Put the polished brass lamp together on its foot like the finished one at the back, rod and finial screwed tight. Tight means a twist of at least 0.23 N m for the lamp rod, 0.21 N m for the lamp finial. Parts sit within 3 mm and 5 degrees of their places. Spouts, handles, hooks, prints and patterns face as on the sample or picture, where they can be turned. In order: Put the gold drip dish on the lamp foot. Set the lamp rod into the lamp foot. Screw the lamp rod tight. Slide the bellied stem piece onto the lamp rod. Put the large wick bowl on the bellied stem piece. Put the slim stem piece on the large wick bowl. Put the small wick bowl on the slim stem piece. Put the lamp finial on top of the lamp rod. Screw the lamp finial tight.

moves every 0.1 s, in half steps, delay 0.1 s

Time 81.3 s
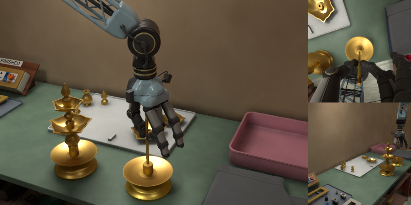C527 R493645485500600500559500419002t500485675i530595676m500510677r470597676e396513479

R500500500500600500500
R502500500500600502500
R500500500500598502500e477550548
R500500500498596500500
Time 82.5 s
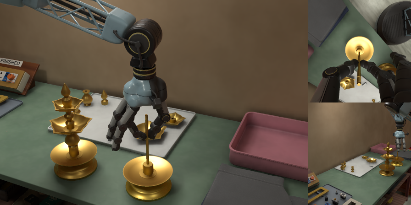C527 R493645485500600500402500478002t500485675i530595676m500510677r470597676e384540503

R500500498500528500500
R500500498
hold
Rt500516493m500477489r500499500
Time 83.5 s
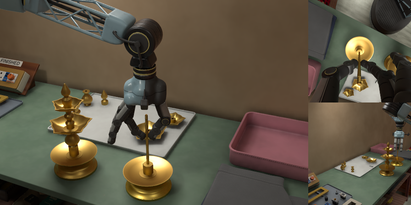C527 R493645485500600500400500503006t500483676i530595676m500513678r470597676e383544505

R500500500500438500500t500494500i500507497m500507500r500506497
R500500498500420500500t500492500i500518490m500509500r500515491e510460477
R500498498500410500500t500495500i500520488m500506500r500516490
R500498498500408500500t500499500i500518488r500515490
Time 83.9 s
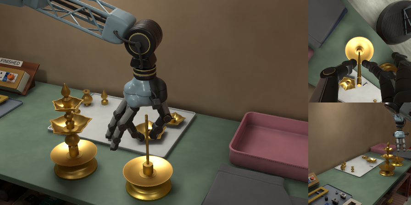C527 R493645485500600500406500465016t500479676i530602673m500518678r470603673e385538502

R500498500502406500500i500513491r500514490e516450463
R502498500500406500500i500509493r500510492
R502500500500406500500i500505496r500506495
R500500500500404500500r500503497
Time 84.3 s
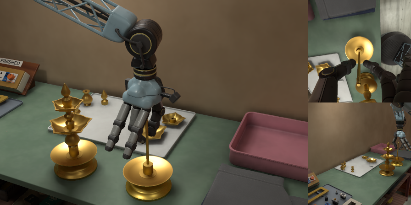C527 R493645485500600499456499410019t500478676i530623659m500520678r470622660e389526492

R500498498502402500500i500501499r500503497e522452454
R500498500502402500500
R502500500500402500500r500504496
R502498498500400500500i500503497
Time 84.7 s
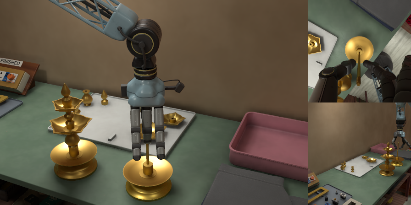C527 R493645485499600500515500401019t500478676i530623659m500520678r470622660e393518485

R500498500500400500500e527458452
R500498500502398500500
R502500502502398500500e528466455
R502500500502396500500
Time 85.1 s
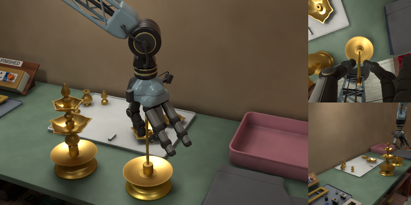C527 R493645485499600499577500436019t500478676i530622659m500520678r470622660e400509475

R500500502500396500500
R500498500500396500500
R500498500500398500500e526476458
R500498500502398500500
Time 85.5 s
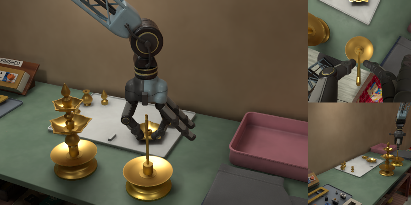C527 R493645485499600499600501505019t500478676i530622659m500520678r470622660e406503465

R498500502502398500500
R500500500502396500500e526484462
R498500500500396500500
R498500500500398500500
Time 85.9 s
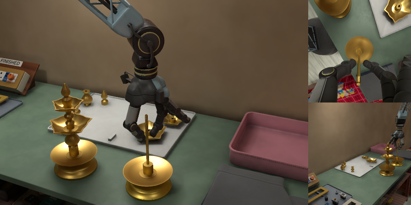C527 R493645485499600500571501571019t500478676i530622659m500520678r470622660e412499457

R500498500502400500500
R500498498502402500500
R498500500500402500500e519492474
R498500500500402500500
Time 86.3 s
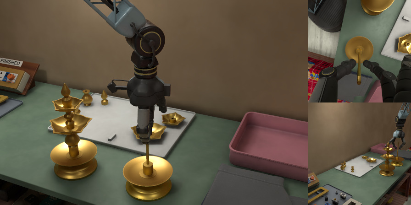C527 R493645485499600500506500600019t500478676i530622659m500520678r470622660e417497450

R500500500500402500500
R500500498502408500500
R500500500502440500500
R500500500500476500500
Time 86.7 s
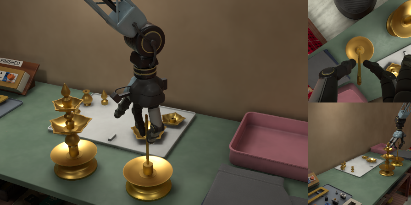C527 R493645485500600500436500577019t500478676i530622659m500520678r470622660e422495443

hold
hold
R498498500500504500500t500501500i500502498m500499500r500503497
R498498500500508500500t500505500m500495500
